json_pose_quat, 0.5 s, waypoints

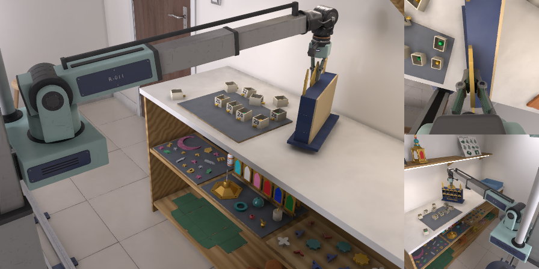R 994 -179 245, 0 0 -100, 40 -92 0, 6. Base. Camera -218 -1088 801, 52 70 -49, 81 -59 1
{"arm": {"position": [0.994, -0.179, 0.245], "rotation": [0.000, -0.979, -0.205, 0.002], "gripper": 0.006}, "base": [0.000, 0.000, 0.000]}

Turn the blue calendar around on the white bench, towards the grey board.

{"arm": {"position": [0.989, -0.178, 0.233], "rotation": [-0.004, -0.966, -0.257, 0.001], "gripper": 0.000}, "base": [0.000, 0.001, 0.000]}
